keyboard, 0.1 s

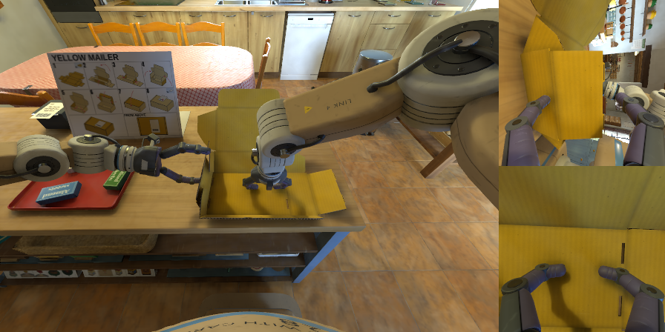R 51 481 339, 0 96 29, 100 0 0, 45, tips 0 -31 130, 0 31 130. L -126 364 322, 94 33 13, 33 -94 0, 103, tips 0 61 146, 0 -59 147. Base. Head 0 48. Camera 484, 0 74 67, 100 0 0

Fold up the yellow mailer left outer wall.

R> z10 L> a19 r1 q1 j4 x3
